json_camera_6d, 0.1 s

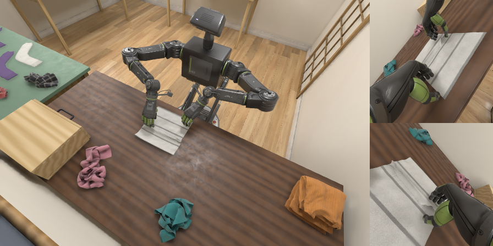R -190 -10 1006, -5 58 81, -18 80 -58, 45, tips 15 17 124, 21 77 125, 4 77 125, -12 77 121, -28 79 109. L 23 -20 1024, -9 58 81, 81 -43 40, 45, tips 15 -16 125, 21 -77 125, 4 -77 125, -12 -77 122, -28 -79 109. Base. Camera 886, 5 -56 -83
{"right": {"position": [-0.190, -0.010, 1.006], "rotation": [0.983, 0.172, -0.060, -0.175, 0.796, -0.579], "gripper": 0.045, "thumb": [0.015, 0.017, 0.124], "index": [0.021, 0.077, 0.125], "middle": [0.004, 0.077, 0.125], "ring": [-0.012, 0.077, 0.121], "little": [-0.028, 0.079, 0.109]}, "left": {"position": [0.023, -0.020, 1.024], "rotation": [-0.585, -0.687, 0.432, 0.807, -0.434, 0.401], "gripper": 0.045, "thumb": [0.015, -0.016, 0.125], "index": [0.021, -0.077, 0.125], "middle": [0.004, -0.077, 0.125], "ring": [-0.012, -0.077, 0.122], "little": [-0.028, -0.079, 0.109]}, "base": [0.000, 0.000, 0.000]}

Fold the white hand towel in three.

{"right": {"position": [-0.194, 0.009, 1.001], "rotation": [0.982, 0.180, -0.066, -0.184, 0.793, -0.581], "gripper": 0.045, "thumb": [0.015, 0.016, 0.125], "index": [0.021, 0.077, 0.125], "middle": [0.004, 0.077, 0.125], "ring": [-0.012, 0.077, 0.121], "little": [-0.027, 0.080, 0.109]}, "left": {"position": [0.024, -0.020, 1.023], "rotation": [-0.584, -0.687, 0.432, 0.807, -0.434, 0.402], "gripper": 0.045, "thumb": [0.015, -0.016, 0.125], "index": [0.021, -0.077, 0.125], "middle": [0.004, -0.078, 0.126], "ring": [-0.012, -0.077, 0.122], "little": [-0.028, -0.079, 0.109]}, "base": [0.000, 0.000, 0.000]}
